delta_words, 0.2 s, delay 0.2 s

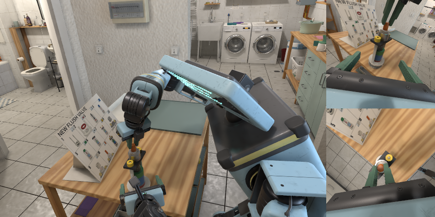R -144 499 669, -20 94 27, 82 1 57, 19. L -109 568 534, -24 30 92, 97 -2 25, 110. Base. Camera 1553, -3 47 88, 100 6 0

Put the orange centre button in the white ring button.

R down 10 tipaway 0 close 10 L right 0 B500500500
